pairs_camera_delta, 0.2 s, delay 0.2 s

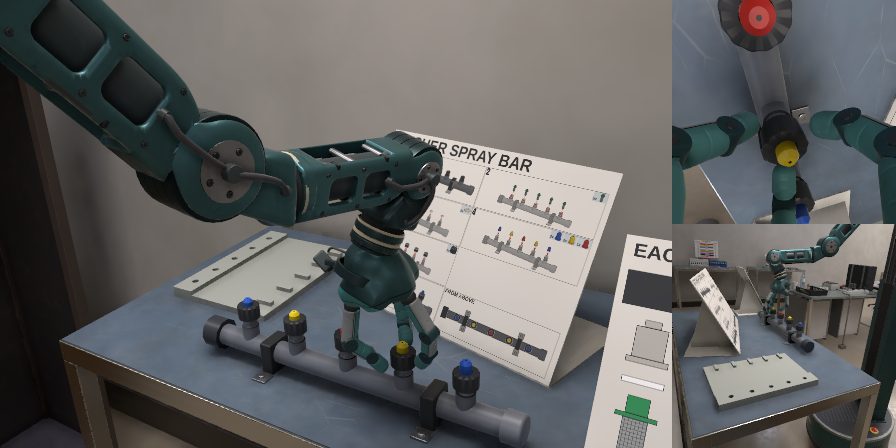R 82 160 846, 29 86 42, 91 -38 14, 42, tips 0 -29 153, 26 15 152, -25 14 153. Base. Camera 556, -6 -93 -37

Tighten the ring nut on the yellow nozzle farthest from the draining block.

position x=+0 y=+0 z=+0 rotation rx=-3.7 ry=-51.3 rz=-20.3 grip=+1 index index_x=+0 index_y=+0 index_z=+0 middle middle_x=+0 middle_y=+0 middle_z=+0 | base forward=+0 left=+0 turn_left=+0.0
